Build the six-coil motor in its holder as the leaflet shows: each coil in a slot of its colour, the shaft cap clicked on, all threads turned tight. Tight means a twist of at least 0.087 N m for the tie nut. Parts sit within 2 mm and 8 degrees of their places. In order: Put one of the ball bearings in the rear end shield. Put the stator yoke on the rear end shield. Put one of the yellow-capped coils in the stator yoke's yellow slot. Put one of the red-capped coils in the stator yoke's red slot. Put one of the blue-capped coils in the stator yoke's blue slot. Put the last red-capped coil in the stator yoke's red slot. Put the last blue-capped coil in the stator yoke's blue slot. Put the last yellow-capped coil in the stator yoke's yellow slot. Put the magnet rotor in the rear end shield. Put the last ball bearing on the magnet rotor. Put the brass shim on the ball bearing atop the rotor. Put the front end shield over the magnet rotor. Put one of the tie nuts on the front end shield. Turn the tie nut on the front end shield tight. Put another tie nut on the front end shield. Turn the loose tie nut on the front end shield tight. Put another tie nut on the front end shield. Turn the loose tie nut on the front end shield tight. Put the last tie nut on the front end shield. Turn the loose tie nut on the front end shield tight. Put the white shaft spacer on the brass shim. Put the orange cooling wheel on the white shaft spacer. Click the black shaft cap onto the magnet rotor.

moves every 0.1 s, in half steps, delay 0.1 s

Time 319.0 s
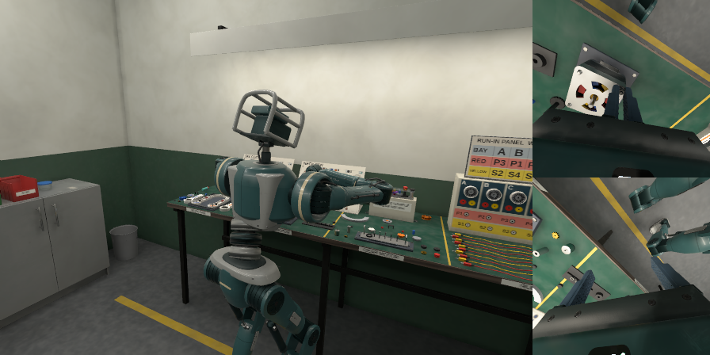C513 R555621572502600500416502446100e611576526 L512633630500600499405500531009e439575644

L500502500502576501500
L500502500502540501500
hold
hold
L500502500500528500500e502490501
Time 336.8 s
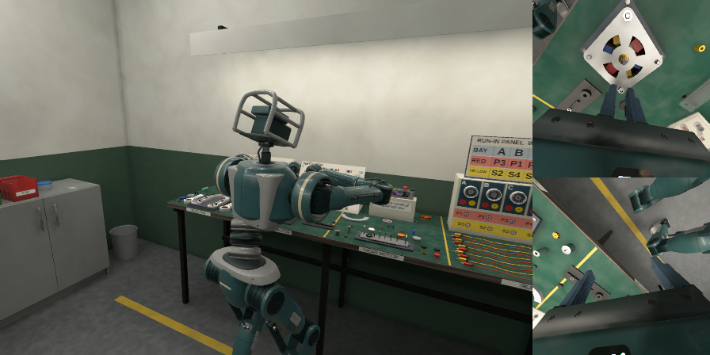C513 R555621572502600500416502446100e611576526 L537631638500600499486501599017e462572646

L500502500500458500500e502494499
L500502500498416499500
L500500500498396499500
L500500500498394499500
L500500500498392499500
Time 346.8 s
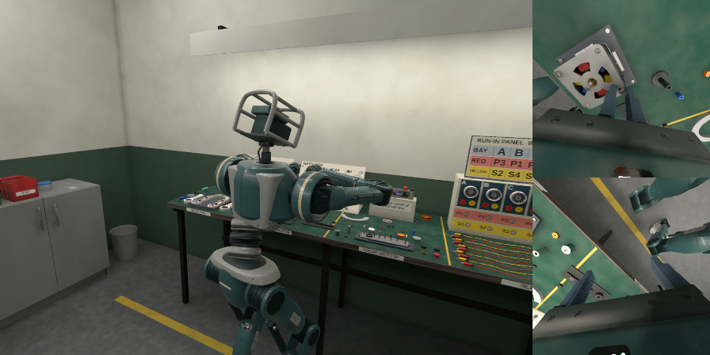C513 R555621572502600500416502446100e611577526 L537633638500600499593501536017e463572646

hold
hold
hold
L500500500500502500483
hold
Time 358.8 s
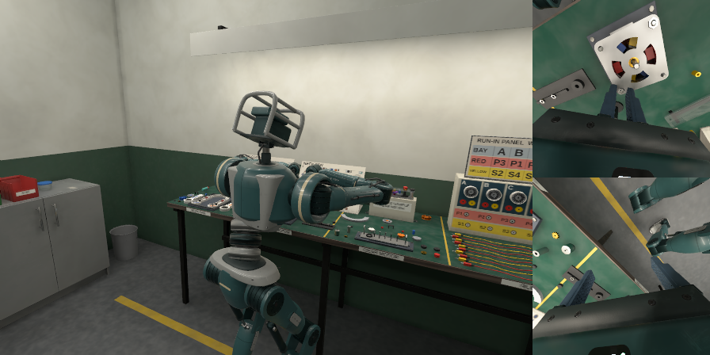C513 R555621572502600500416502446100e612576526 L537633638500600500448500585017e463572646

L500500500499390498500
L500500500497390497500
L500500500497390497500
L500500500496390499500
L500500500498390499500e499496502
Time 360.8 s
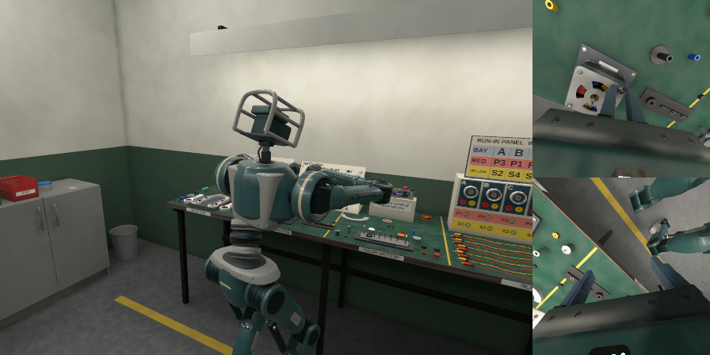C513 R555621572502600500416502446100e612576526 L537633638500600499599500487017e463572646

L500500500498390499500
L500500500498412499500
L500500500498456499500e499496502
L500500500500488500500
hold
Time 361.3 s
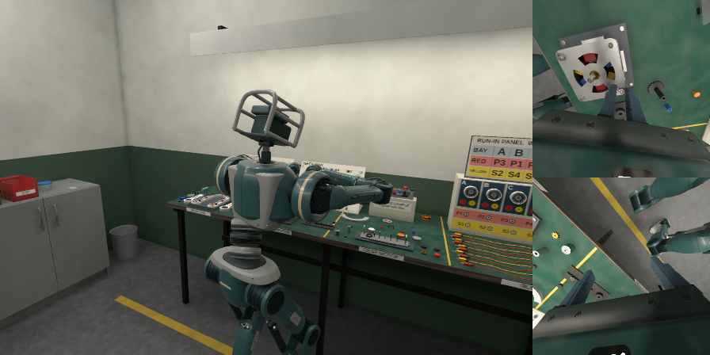C513 R555621572502600500416502446100e612576526 L537633637500600499579501561017e463572646

hold
L500500500500500500483
hold
hold
hold
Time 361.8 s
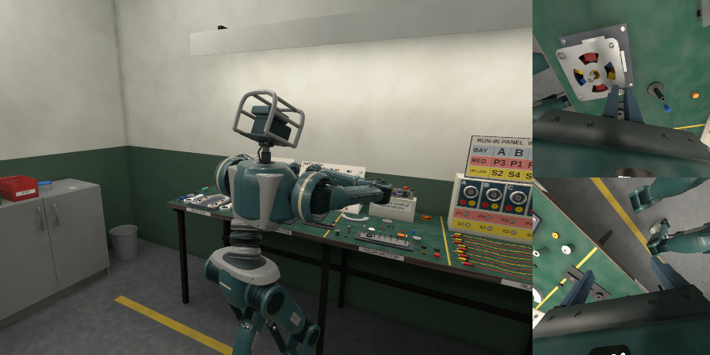C513 R555621572502600500416502446100e612576526 L537633638500600500578500562009e463572646

L500500500500508500500
L500500500500546500500
L500500500502586501500
L500500500502606501500
L500500500504610501500
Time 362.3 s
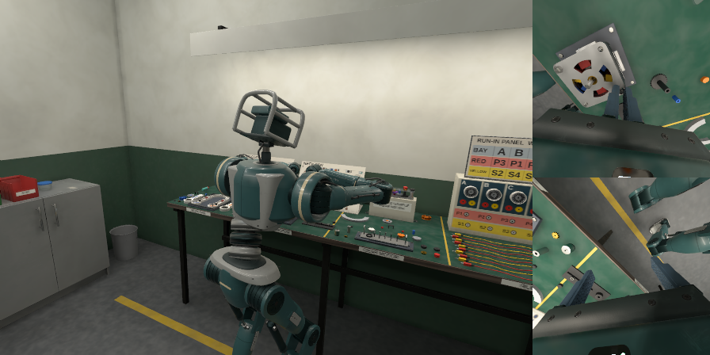C513 R555621572502600500416502446100e612576526 L537633638500600499594500535009e463572646

L500500500504610501500
L500500500504610501500e502494501
L500500500502610501500
L500500500501610502500
L500500500503610503500
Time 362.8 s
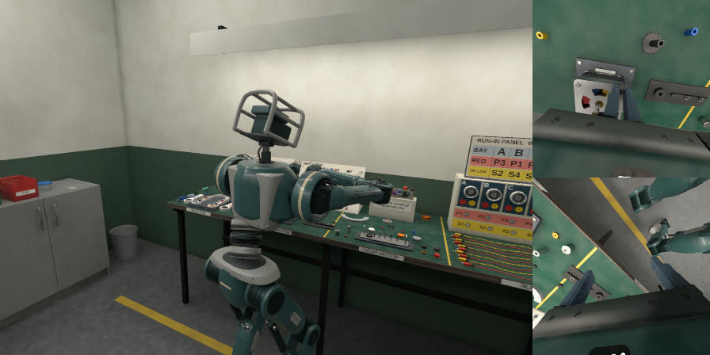C513 R555621572502600500416502446100e612576526 L537633638500600499580499440009e463572646

L500500500504612501500
L500500500502612501500
L500500500502610501500
Re500502500 L500500500504612501500e500494500
L500500500504612501500
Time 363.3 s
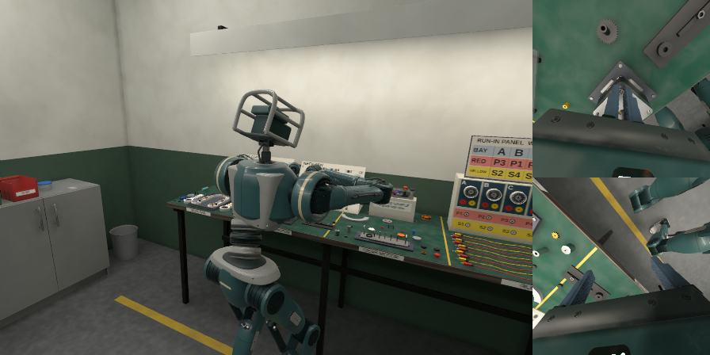C513 R555621572502600500416502446100e612576526 L537633638500600499492499400009e463573646

L500500500504610501500
L500500500502610501500
L500500500502610501500
L500500500504612501500
L500500500504612501500
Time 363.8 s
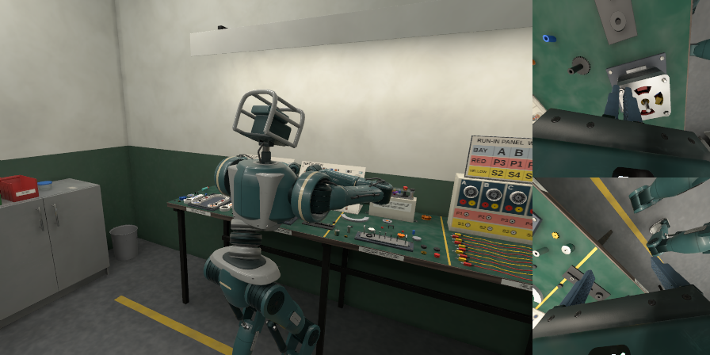C513 R555621572502600500416502446100e612576526 L537633638500600499411500454009e463572646

L500500500504610501500
Re500502500 L500500500501610502500e502492501
L500500500503612503500
L500500500504610501500
L500500500502610501500
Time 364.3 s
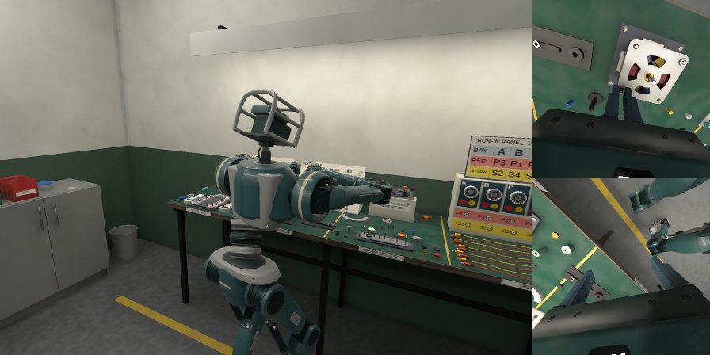C513 R555621572502600500416502446100e611576526 L537633638500600499414500551009e463571646

L500500500501610502500
L500500500504604501500
L500500500502566501500
L500498500502524501500
hold
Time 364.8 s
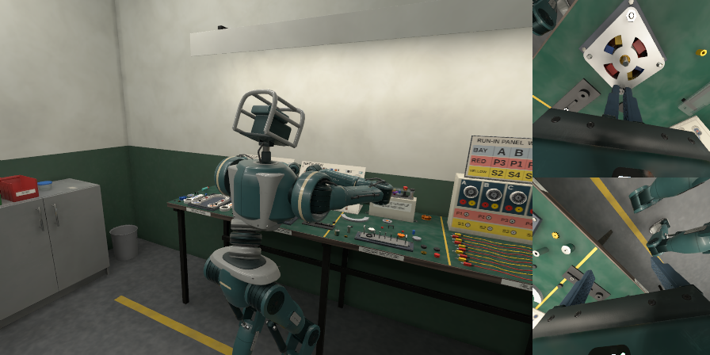C513 R555621572502600500416502446100e611576526 L537633638500600499482501598009e463572646

hold
L500498500500500500500
L500498500500500500510
L500498500500500500508
hold
hold
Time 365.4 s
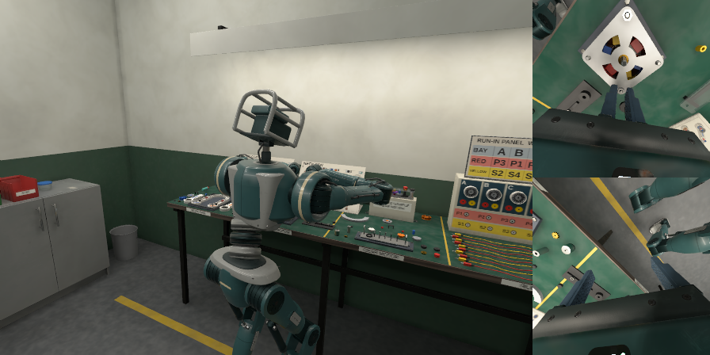C513 R555621572502600500416502446100e611576526 L537633638500600500486500599015e463572646

L500502500500494500500
L500502500500460500500
L501500498498426499500
Re500502500 L501500498498408499500e500494500
L500500500498404499500
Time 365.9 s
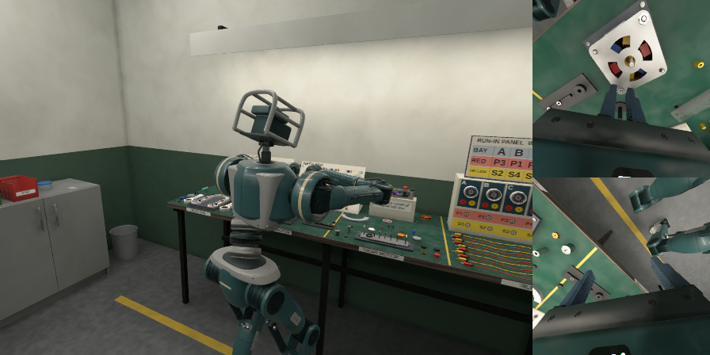C513 R555621572502600500416502446100e611576526 L537633637500600500460500592017e463572646

L500500500498404499500
L500500500497404497500
L500500500499406498500
L498500499498404499500
Re500502500 L500500500498404499500e500496500
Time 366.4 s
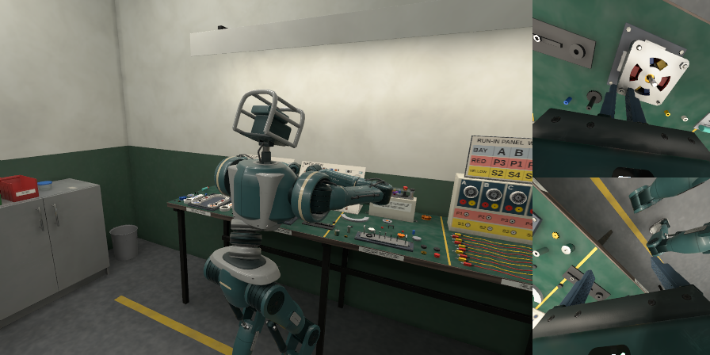C513 R555621572502600500416502446100e611577526 L537633638500600500404500528017e463572646

L500500500498404499500
L500500500498406499500
L500500500498410499500
L499500502499442498500
L500500500
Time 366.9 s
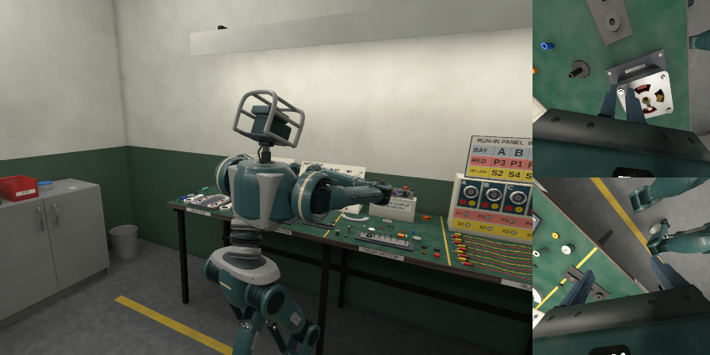C513 R555621572502600500416502446100e611577526 L537633637499600500412499453017e463572646

hold
hold
L500500500500500500483
hold
hold
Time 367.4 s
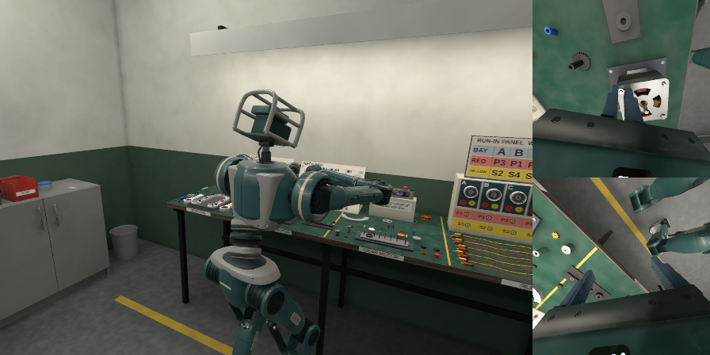C513 R555621572502600500416502446100e611577526 L537633638500600500421500438010e463572646

hold
L500500500500506500500
L500500500501540502500
L500500500501576502500
L500500500502592501500e499494502
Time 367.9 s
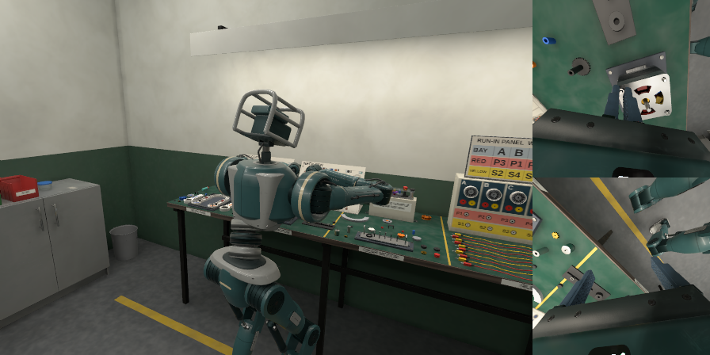C513 R555621572502600500416502446100e611577526 L537633638500600500415500448009e463572646

L500500500502596501500
L500500500502596501500
L500500500502596501500
L500500500502598501500
L500500500504592501500
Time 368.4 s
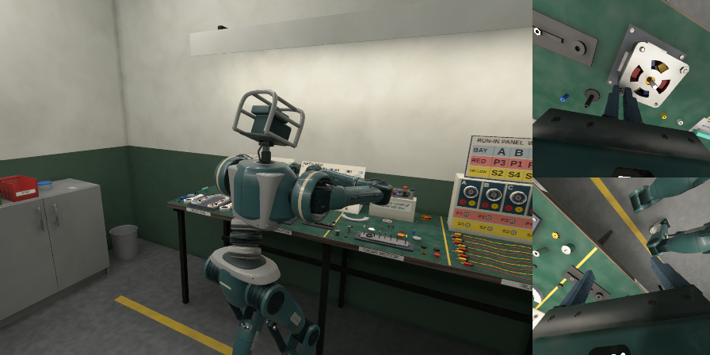C513 R555621572502600500416502446100e611577526 L537633637500600499405500530009e463572646

L500500500502560501500
hold
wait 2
L500500500500502500510
L500500500500502500508
hold
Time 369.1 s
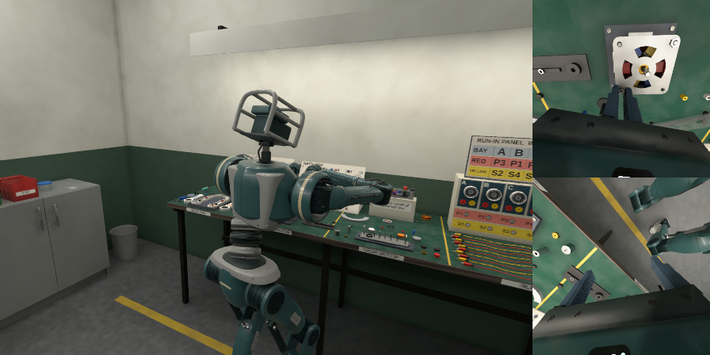C513 R555621572502600500416502446100e611577526 L537633637500600499427500568009e463572646

L500500500500500500500
hold
hold
L500494500
L500484500
L500472500
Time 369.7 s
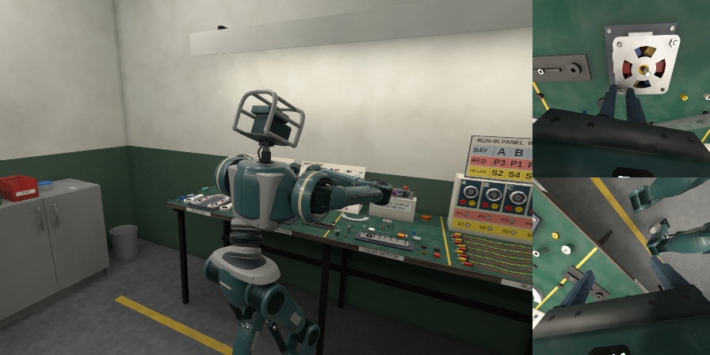C513 R555621572502600500416502446100e611577526 L537632637500600499427500568017e463572646

L500464500
L500462500
L498466499
L498476499
hold
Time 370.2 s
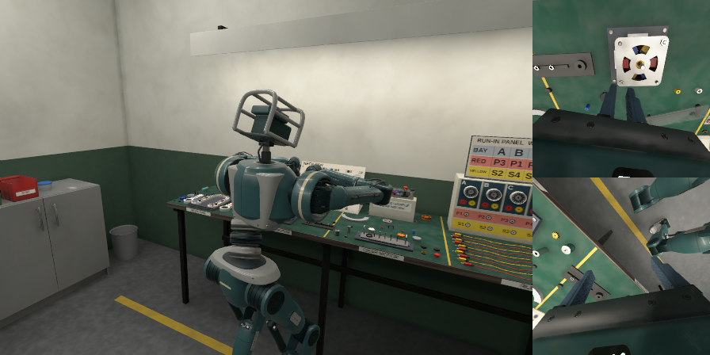C513 R555621572502600500416502446100e611577526 L537625637500600499427500568017e462569646

L500498500
hold
hold
L512500493500484500500
L523500484500468500500e526492497
L529500479500462500500e530490496
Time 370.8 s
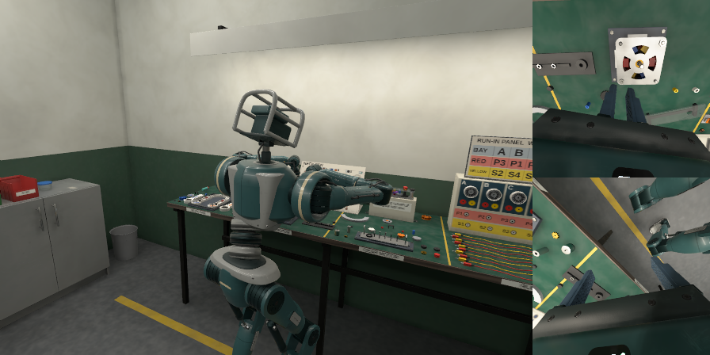C513 R555621572502600500416502446100e611577526 L537622637500600499424500565017e463568646

L527500481498462499500
L526500483498462499500
L527502481498460499500
L527500481500460500500
L527500481500462500500
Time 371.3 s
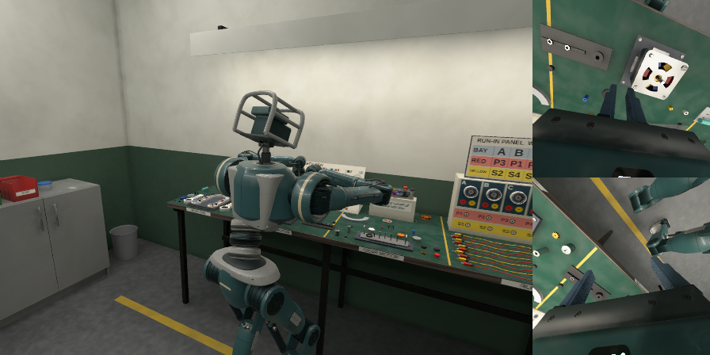C513 R555621572502600500416502446100e611577526 L544623632500600499407500538017e471567645

L527500481501462498500
L527502481499462498503
L527500481498460499500
L529500479498460499500
L528500481500462500500
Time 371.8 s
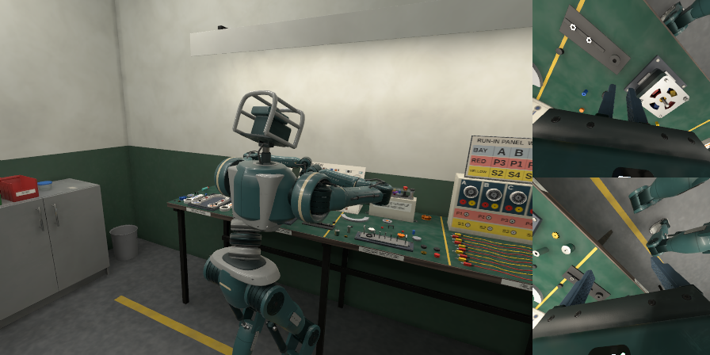C513 R555621572502600500416502446100e611577526 L552623627500600499400500499020e479567643

L527500481500462500500
L527500481498462499500
L527500481499462498500
L527502481501460498500
L527502479500460500500
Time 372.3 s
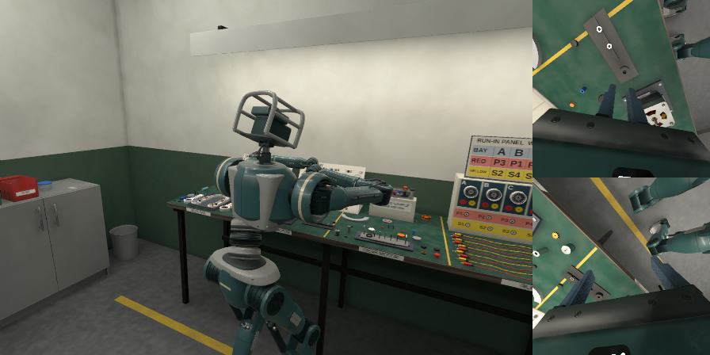C513 R555621572502600500416502446100e611577526 L558623622499600499405499468020e487566641

L527500481498462499500
L527500481498462499500e529492486
L527500481498462499500
L528500481500462500500
L526502483500460500500
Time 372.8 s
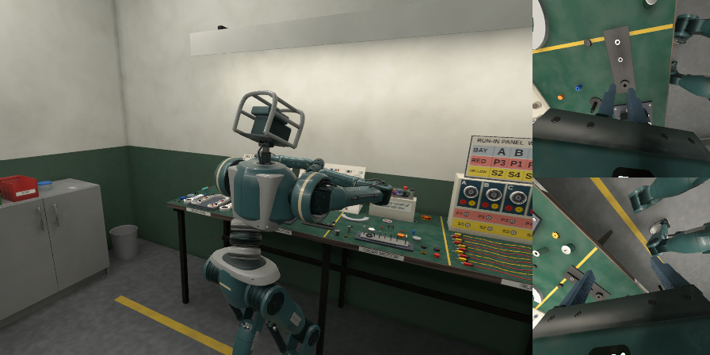C513 R555621572502600500416502446100e611577526 L566623617500600499425499433020e494565637

L524504482501462498500
L523508484499464498500
L520516487498468499500
L515538490500480500500
L508560494500492500500
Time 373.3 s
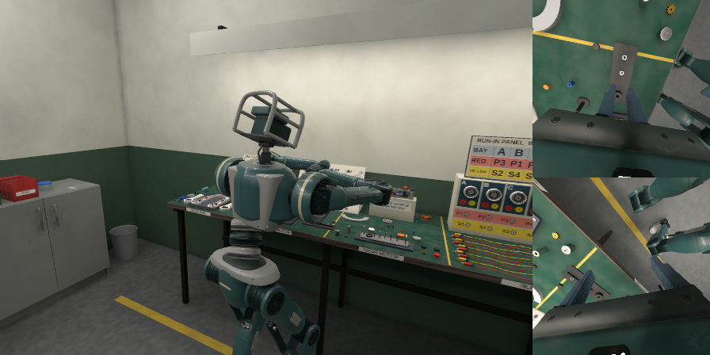C513 R555621572502600500416502446100e611577526 L573625612500600499452499412020e501566633

L503560497
L502546501
L500524500
L500508500
hold
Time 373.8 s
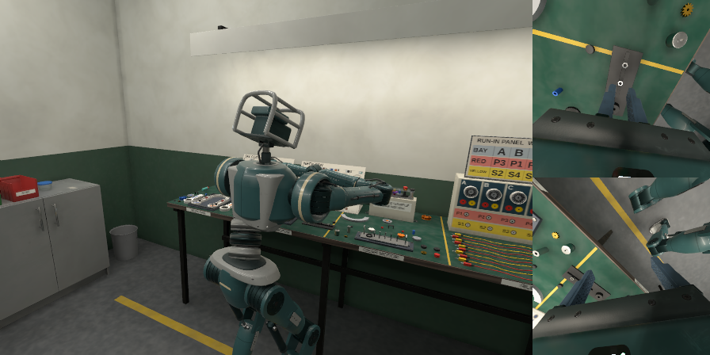C513 R555621572502600500416502446100e611577526 L574637612500600499455499411020e503572632

L500500500
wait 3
L499514502
L497528503
L497540503502500501500
L497542503502502499500
L499536502
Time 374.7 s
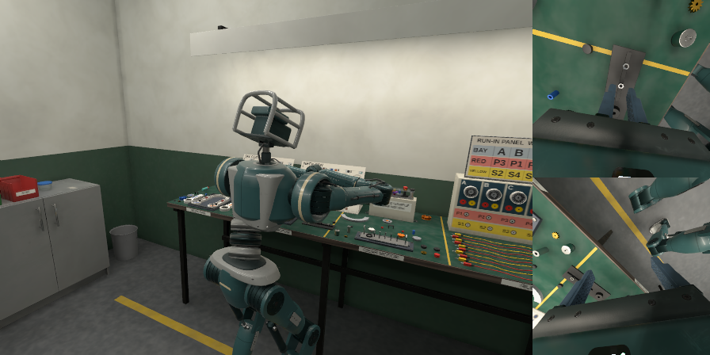C513 R555621572502600500416502446100e611577526 L573642612500600500455500411020e502575632

L500524500
hold
L500504500
hold
L500500500500500500480
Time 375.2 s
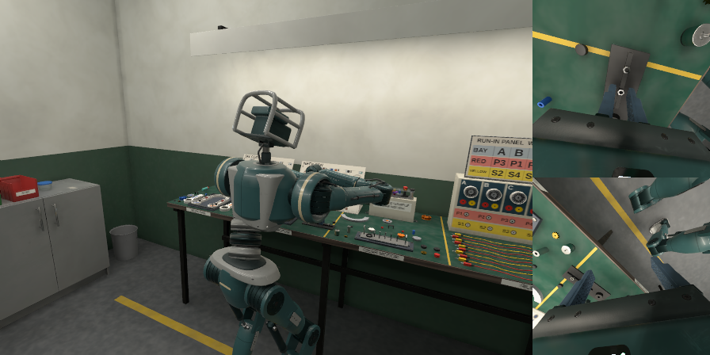C513 R555621572502600500416502446100e611577526 L573648612500600500454500411020e503578632

L500500500
hold
hold
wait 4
L500484500
L500466500
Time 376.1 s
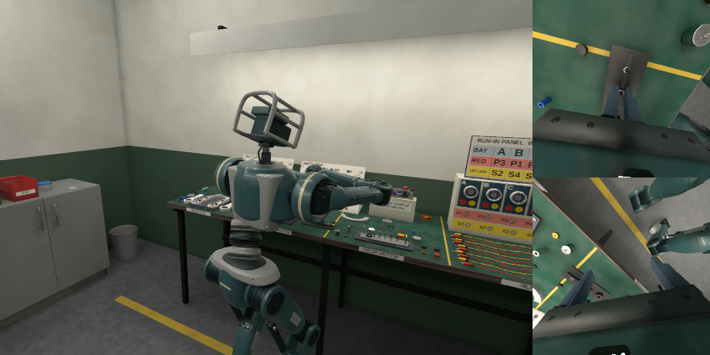C513 R555621572502600500416502446100e611577526 L573648612500600500454500411010e503578632

L498442499
L498428499
L498420499
L501424498
L501438498
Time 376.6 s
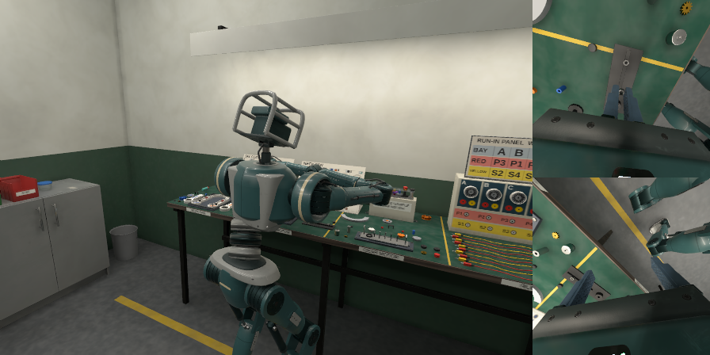C513 R555621572502600500416502446100e611577526 L573633612500600500454500411010e501570633

L501456498
L500478500
L500492500
hold
hold
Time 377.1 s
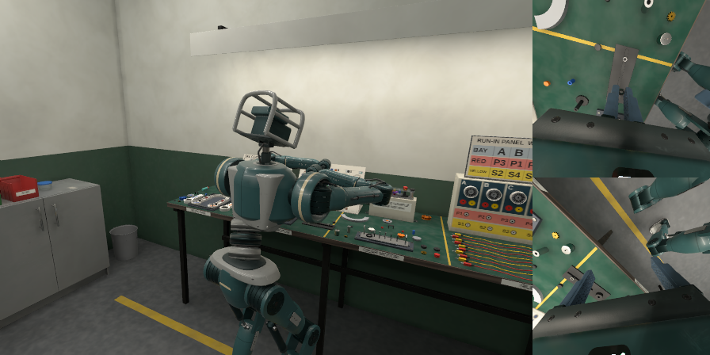C513 R555621572502600500416502446100e611577526 L573623612500600500454500411010e501565633

L484500504500484500500
L471500508500468500500
L462500510498462499500
L462500508498462499500
L462500508498462499500
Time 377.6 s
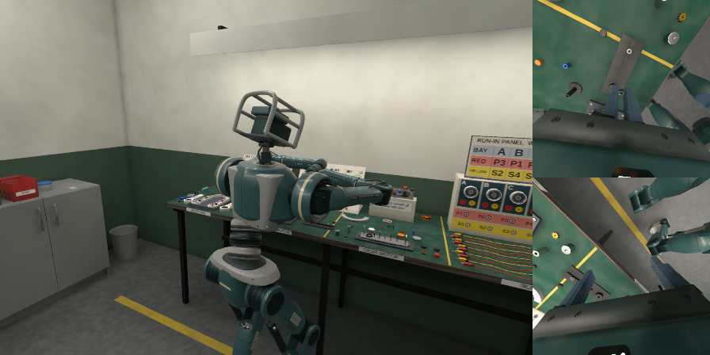C513 R555621572502600500416502446100e611577526 L567623613500600500474500403010e497565636

L462500508500462500500e464490516
L462500510499462502500
L462500510499462502500
L462500510498460499500
L462498508498460499500
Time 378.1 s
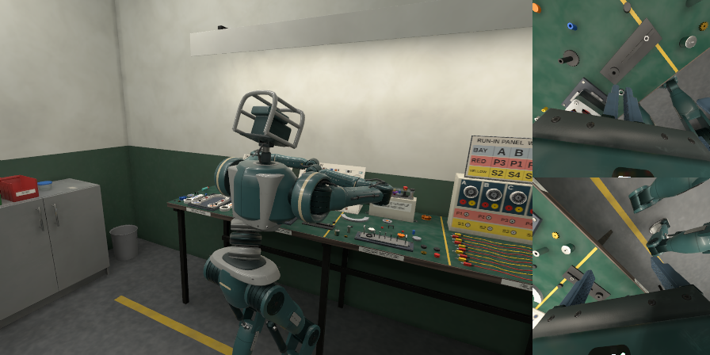C513 R555621572502600500416502446100e611577526 L558622615500600500506500400010e488564640

L462498508498462499500
L462500510500462500500
L462500510500462500500
L462500510500462500500
L462500508498462499500
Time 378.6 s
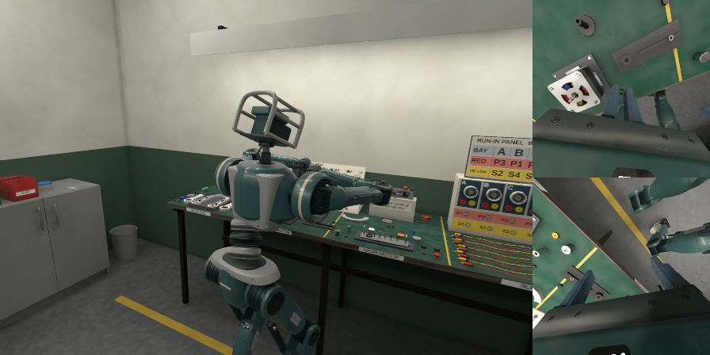C513 R555621572502600500416502446100e611577526 L547622618500600500544500410010e478563643

L462500508498462499500
L464500508498462499500
L462500510500460500500
L462500510500460500500e462492503
L462500510499462502500
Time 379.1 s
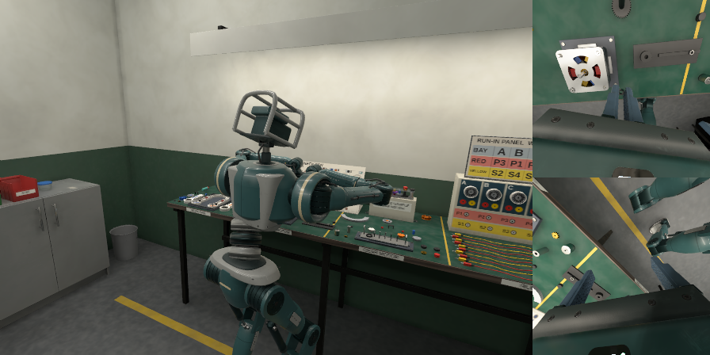C513 R555621572502600500416502446100e611577526 L537622620500600501573500431010e467563645

L464502508498462501500
L469506507498464499500
L477518506500476500500
L489528503
L496522501
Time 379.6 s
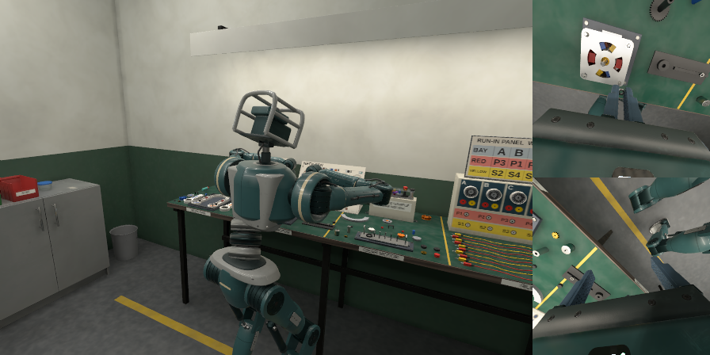C513 R555621572502600500416502446100e611577526 L529624622500600500589500454010e459563646

hold
hold
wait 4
L500508500
L500516500
L500520500498500499500
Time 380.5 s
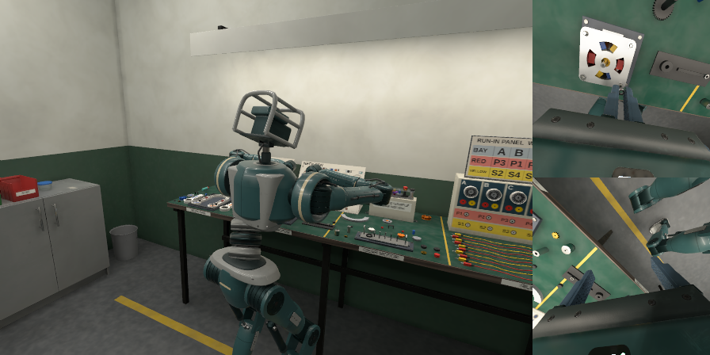C513 R555621572502600500416502446100e611577526 L529627622500600500589500454010e458565646

L498518499
L498512499
hold
hold
hold
